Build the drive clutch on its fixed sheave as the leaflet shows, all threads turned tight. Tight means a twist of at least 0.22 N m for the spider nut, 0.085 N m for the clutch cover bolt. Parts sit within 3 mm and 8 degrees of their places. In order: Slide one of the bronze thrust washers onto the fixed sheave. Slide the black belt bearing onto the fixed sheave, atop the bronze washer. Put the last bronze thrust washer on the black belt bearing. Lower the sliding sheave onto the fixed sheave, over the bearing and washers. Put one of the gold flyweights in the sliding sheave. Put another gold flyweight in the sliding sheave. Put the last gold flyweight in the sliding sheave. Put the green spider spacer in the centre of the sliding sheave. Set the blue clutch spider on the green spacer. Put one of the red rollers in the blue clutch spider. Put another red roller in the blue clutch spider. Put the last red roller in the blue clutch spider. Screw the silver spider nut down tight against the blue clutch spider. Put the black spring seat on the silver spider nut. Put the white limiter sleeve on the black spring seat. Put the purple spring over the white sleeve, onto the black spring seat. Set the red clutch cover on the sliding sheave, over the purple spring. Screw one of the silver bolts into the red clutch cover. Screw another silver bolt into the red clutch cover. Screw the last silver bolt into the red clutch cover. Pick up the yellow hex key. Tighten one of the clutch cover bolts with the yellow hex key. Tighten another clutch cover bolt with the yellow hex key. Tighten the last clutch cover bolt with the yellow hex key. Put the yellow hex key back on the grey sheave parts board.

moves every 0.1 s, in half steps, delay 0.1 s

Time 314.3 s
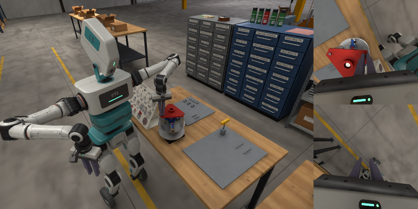C534 R415693392500600500404500526030e340625400 L500694508500600501401500485007e525624578

L500500500498610502500
L498500500500612502500
L498500500500612500500
L498500500500612500500e502506500
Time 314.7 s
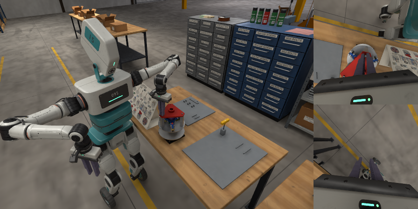C534 R415693392500600500404500526030e340625400 L500694508500600500424500565007e526625578

L500500500500612502500
L500500500500612502500
L498500500500610502500e502504500
L498500500500610500500
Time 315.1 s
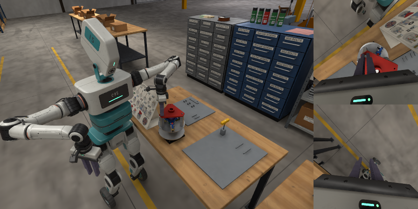C534 R415693392500600500404500526030e340625400 L500694508500600500509500600007e526628578

L498500500500612500500
L500500500500612500500e502506500
L500500500500612502500
L500500500500612502500
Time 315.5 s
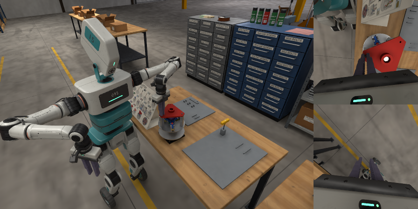C534 R415693392500600500404500526030e340624400 L500694508500600500574500567007e527629578

L500500500500610500500e502506500
L500500500498602500511
L500500500498564500500
L500500500500522500500
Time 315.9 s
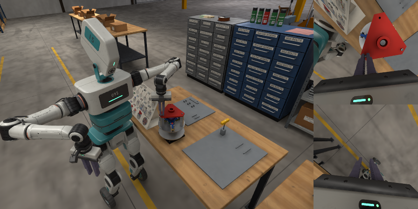C534 R415693392500600500404500526030e340625400 L500694508499600500600501491007e527630578

hold
L500500500500500500500
hold
hold
L500484500
